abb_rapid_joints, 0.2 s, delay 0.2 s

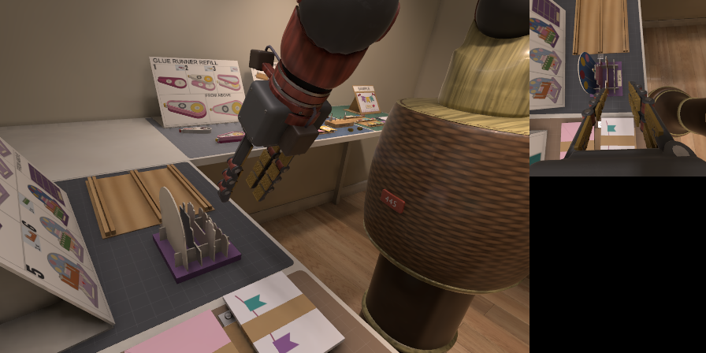R joints -17 22 32 104 -56 37 -37, 536 12 153, 14 -48 -87, -97 -24 -2, 45. Torso joints 326. Camera 669 390 356, -37 -83 -42, -93 37 8
MoveAbsJ [-17.1,21.5,32.0,103.8,-55.7,37.2,-36.6], vmax, fine, tool0;
g_MoveTo 45.1;
Set_torso [325.7];

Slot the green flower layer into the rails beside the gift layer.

MoveAbsJ [-20.8,20.2,30.0,105.4,-51.1,39.5,-37.8], vmax, fine, tool0;
g_MoveTo 50.1;
